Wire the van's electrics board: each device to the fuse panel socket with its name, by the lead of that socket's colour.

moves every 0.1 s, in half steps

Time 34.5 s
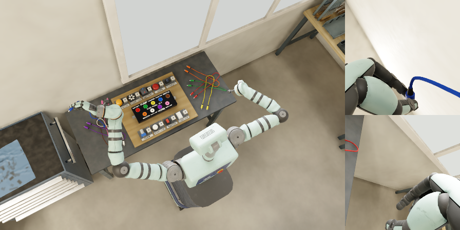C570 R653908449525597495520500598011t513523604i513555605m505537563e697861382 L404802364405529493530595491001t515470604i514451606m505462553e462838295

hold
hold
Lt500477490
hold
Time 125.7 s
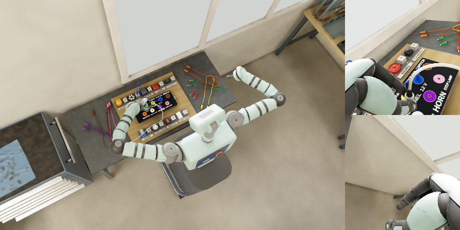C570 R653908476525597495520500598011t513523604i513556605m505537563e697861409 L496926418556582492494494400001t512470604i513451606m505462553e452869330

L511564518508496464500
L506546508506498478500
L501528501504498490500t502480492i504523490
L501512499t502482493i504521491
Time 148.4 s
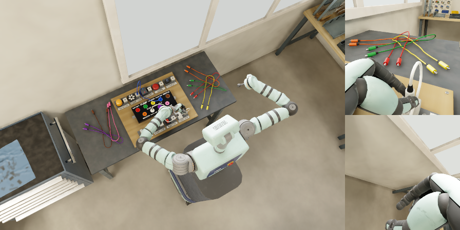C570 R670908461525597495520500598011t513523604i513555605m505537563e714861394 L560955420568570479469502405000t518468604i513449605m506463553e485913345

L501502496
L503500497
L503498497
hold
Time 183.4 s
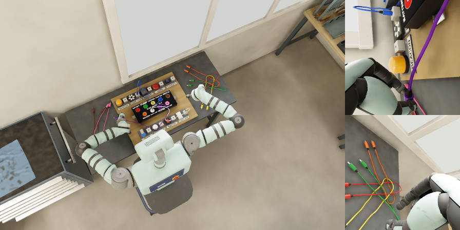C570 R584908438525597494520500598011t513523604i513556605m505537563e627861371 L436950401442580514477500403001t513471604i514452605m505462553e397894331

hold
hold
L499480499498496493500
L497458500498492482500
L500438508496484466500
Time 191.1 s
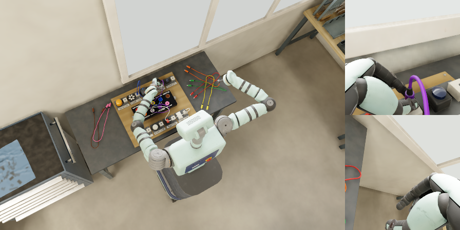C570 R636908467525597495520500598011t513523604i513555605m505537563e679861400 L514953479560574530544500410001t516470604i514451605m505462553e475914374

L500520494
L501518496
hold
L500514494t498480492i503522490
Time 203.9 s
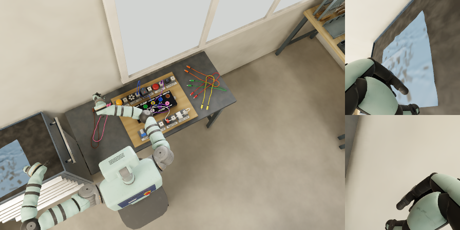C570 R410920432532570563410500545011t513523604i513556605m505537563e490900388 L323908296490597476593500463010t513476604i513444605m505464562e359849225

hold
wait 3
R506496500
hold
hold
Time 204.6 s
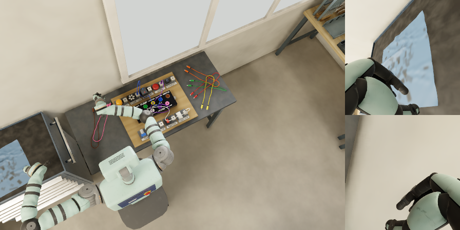C570 R411920432532571563411500545011t513523604i513556605m505537563e490900388 L323908296490597476593500463010t513476604i513444605m505464562e359849225

hold
R503512500
R503530500
R501552499
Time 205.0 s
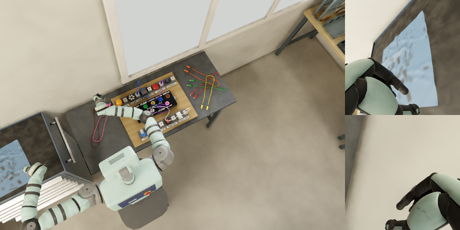C570 R411925432532570563411500545011t513523604i513556605m505537563e491902388 L323908296490597476593500463010t513476604i513444605m505464562e359849225

R503572500
R504586498501500501500
R503588497e501532487
R501580499e497524489
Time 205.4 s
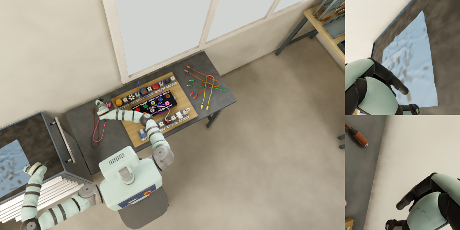C570 R411942432532570564411500545011t513523604i513556605m505537563e491909385 L323908296490597476593500463010t513476604i513444605m505464562e359849225

R503566500
R504546498
R504530498
R504514498
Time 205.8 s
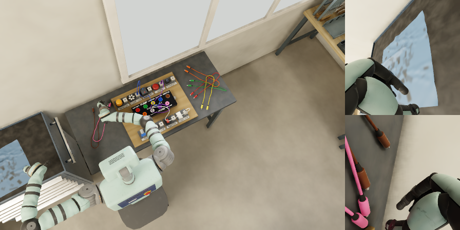C570 R411954432532570564411500545011t513523604i513556605m505537563e491913383 L323908296490597476593500463010t513476604i513444605m505464562e359849225

hold
hold
hold
R503504494
R502514489
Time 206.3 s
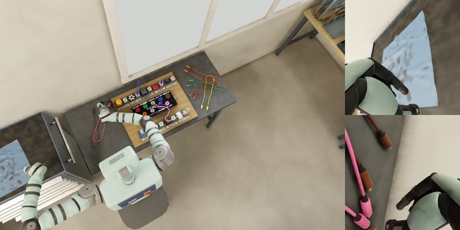C570 R411954432532570564411500545011t513523604i513556605m505537563e491914383 L323908296490597476593500463010t513476604i513444605m505464562e359849225

R501528487497500500500
R501536490
R503530494
R503520497
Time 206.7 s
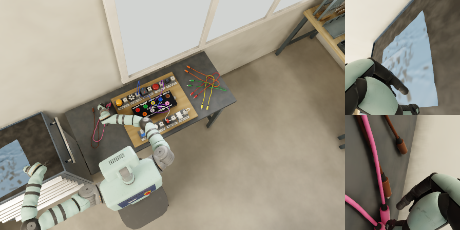C570 R411961430532571563411500545011t513523604i513556605m505537563e490917380 L323908296490597476593500463010t513476604i513444605m505464562e359849225

R503510497
R503504500
R501504501
R500504500
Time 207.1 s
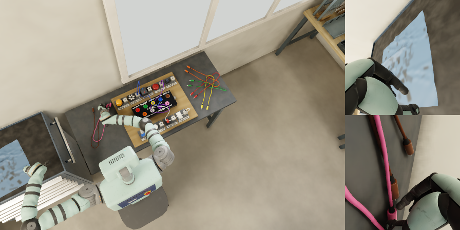C570 R410965430532571563411500545011t513523604i513556605m505537563e489918380 L323908296490597476593500463010t513476604i513444605m505464562e359849225

R500502500
R500502500
hold
hold
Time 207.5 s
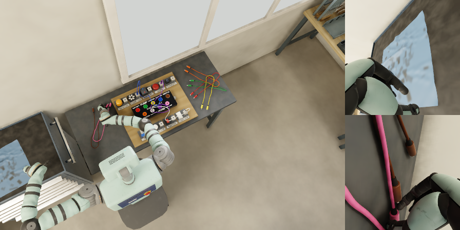C570 R410965430532571563411500545011t512523604i513555605m505537563e488918379 L323908296490597476593500463010t513476604i513444605m505464562e359849225

hold
hold
Rt500505500i500495500
hold
Ri501494500
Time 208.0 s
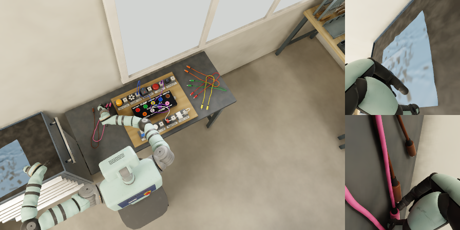C570 R410965430532571563411500545007t512526604i513554606m505537563e488918379 L323908296490597476593500463010t513476604i513444605m505464562e359849225

Rt500504500i501493499
Rt500504500i501493499
Rt501500500i500495499
Rt501507498i502490497m500500499
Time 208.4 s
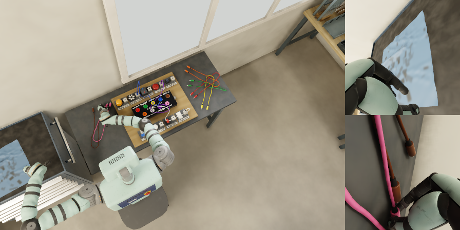C570 R410965430532571563411500545003t512528605i513551606m505537563e488918379 L323908296490597476593500463010t513476604i513444605m505464562e359849225

Rt502516494i503482493m500500497
Rt502522490i504477489
Rt502521491m500500497
R506494500t502521491i504477489m500500497
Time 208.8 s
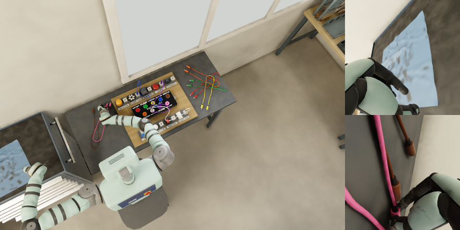C570 R410965430532571563411500545000t513530604i514549606m505537560e489918379 L323908296490597476593500463010t513476604i513444605m505464562e359849225

R504488498i504477489
R503478500t502518493i502480491m500500497
R503466500t502511496i501487495
R503454500t502509497i501489496m500500497e502480510
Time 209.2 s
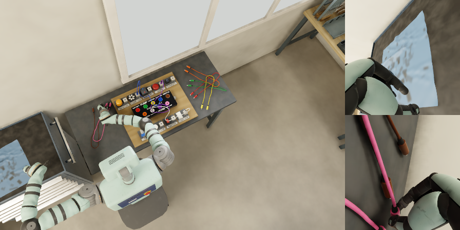C570 R410962430532571563411500545001t512530604i515549606m505537557e490917380 L323908296490597476593500463010t513476604i513444605m505464562e359849225

R501444499e502476513
R501446499m500500498
R504460498m500501498
R503474500
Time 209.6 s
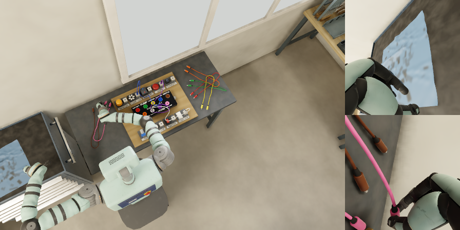C570 R410951430532571563411500545002t513529604i513549605m505537554e491913383 L323908296490597476593500463010t513476604i513444605m505464562e359849225

R503486500
hold
hold
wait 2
R501498499
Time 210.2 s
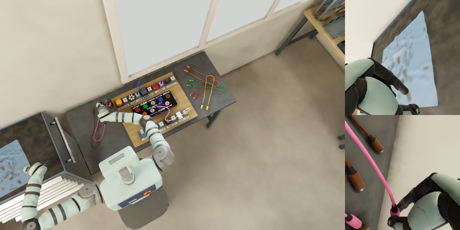C570 R410950430532571563411500545002t513529604i513549605m505538553e491912383 L323908296490597476593500463010t513476604i513444605m505464562e359849225

hold
hold
R504476498494502503500
R506452500489504506500
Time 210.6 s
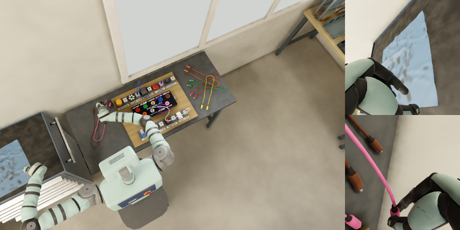C570 R410948429531572561411500545002t513529604i513549605m505538553e491912383 L323908296490597476593500463010t513476604i513444605m505464562e359849225

R523428505479506511500
R543414506471508514500e540472528
R573426509468510517500t502513496i502487495e564480531
R598448511466510520500t502515495i503485494e586494527
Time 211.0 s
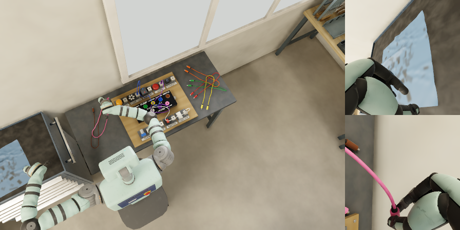C570 R419933430526586545413500550002t513529604i513549605m505538553e500907389 L323908296490597476593500463010t513476604i513444605m505464562e359849225

R611470512466510520500t502517494i503483493
R615486513466510520500t502519493i503481492
R618494513466512520500t502521491i503479490
R618496513466512520500t502522491i504478490
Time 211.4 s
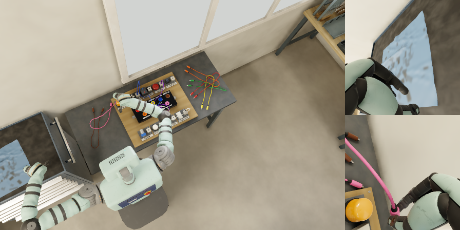C570 R443929432513597520417500556001t513529604i514549606m505538553e524909391 L323908296490597476593500463010t513476604i513444605m505464562e359849225

R618496513466510520500
R618498513467510521500t503521491
R617500511467510524500
R617500511467510524500
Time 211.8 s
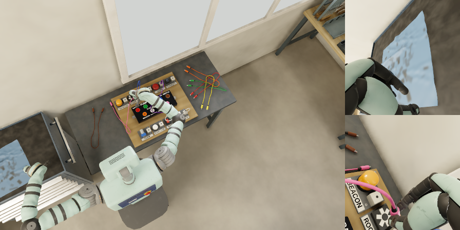C570 R464929434499600498421501561001t513530604i514549606m505538553e547909386 L323908296490597476593500463010t513476604i513444605m505464562e359849225

R618498513469510523500e577500462
R617500511469512523500
R615502510469510526500
R615500510470510527500
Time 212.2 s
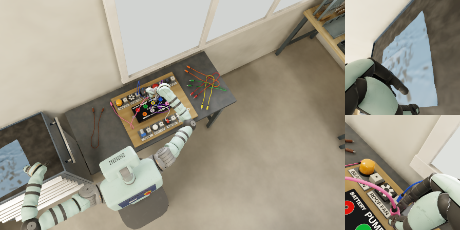C570 R492930435476593473427501568001t513530604i514549606m505538553e563908376 L323908296490597476593500463010t513476604i513444605m505464562e359849225

R615502510471510525500
R615504510471510525500
R612510507473510524500
R604516508474508522500
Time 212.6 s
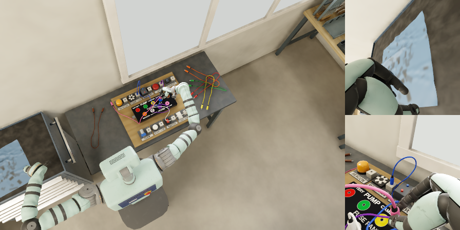C570 R517930437455578457432501573001t513530604i514549606m505538553e571907370 L323908296490597476593500463010t513476604i513444605m505464562e359849225

R580524505481506518500
R552532502489504509500
R525528499494502503500
R507518498
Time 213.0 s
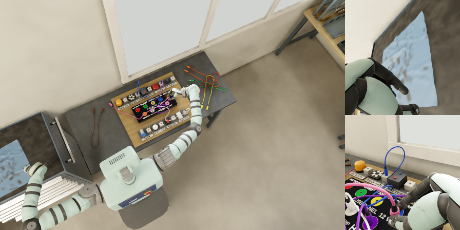C570 R529936438446569452434502576001t513530604i514549606m505538553e571909370 L323908296490597476593500463010t513476604i513444605m505464562e359849225

R500510497t503518493i503480491
Rt503511496i502487495
Rt502509497i501489496
hold
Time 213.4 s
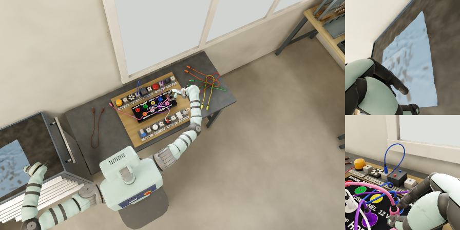C570 R529938438447569452434502575002t514529604i514549606m505538553e570910370 L323908296490597476593500463010t513476604i513444605m505464562e359849225

hold
hold
hold
R497496497
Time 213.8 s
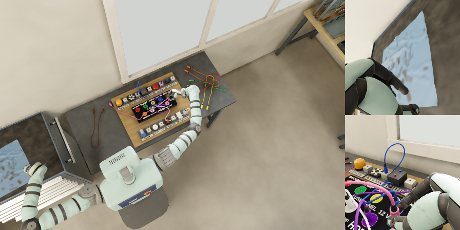C570 R529938438447569452434502575002t514529604i513549606m505538553e570910370 L323908296490597476593500463010t513476604i513444605m505464562e359849225

hold
R500496497
hold
hold
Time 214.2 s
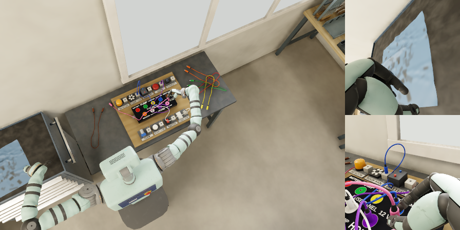C570 R529938438447569452434502575002t514529604i513549606m505538553e570910370 L323908296490597476593500463010t513476604i513444605m505464562e359849225

R498508496497500503500
R496522496497500506500
R496532496499500507500
R496536496499500507500
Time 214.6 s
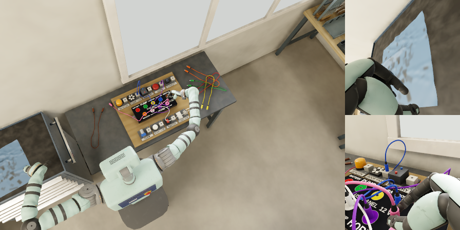C570 R528944437444566450434500575002t514529604i513549606m505538553e568913370 L323908296490597476593500463010t513476604i513444605m505464562e359849225

R497528494499500504500
R498516496
R500510497
R500508497
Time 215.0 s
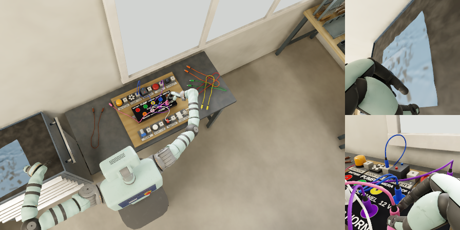C570 R528948437443565450434500575002t514529604i513549606m505538553e567915370 L323908296490597476593500463010t513476604i513444605m505464562e359849225

R500506497
R501506499
hold
R500502497t500512496i502487495
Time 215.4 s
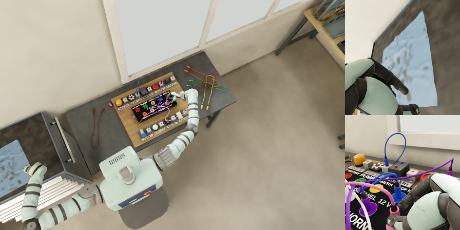C570 R528949437443565450434500575002t514529604i513549606m505538553e566916370 L323908296490597476593500463010t513476604i513444605m505464562e359849225

Rt500515495i503485494
Rt500517494i503483493
Rt501520492i504480491
Rt501522491i504478490
